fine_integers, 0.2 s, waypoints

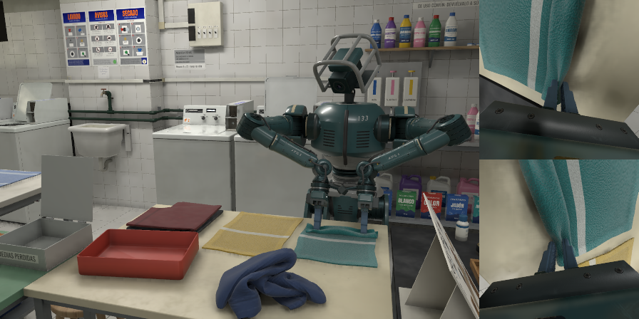R 395 -68 842, 37 -1 -93, 93 -1 37, 14. L 384 90 841, 37 0 -93, -93 -1 -37, 8. Base. Camera 1801 116 1397, -93 -31 -22, -31 95 -2
39459,-6806,84158,20174,19985,3824,1425,38360,8953,84071,-20211,19995,-3887,836,0,0,0

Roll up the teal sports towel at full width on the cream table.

39359,-6811,84058,20117,19962,3745,725,38336,8957,83972,-20256,20015,-3826,489,-18,-1,1
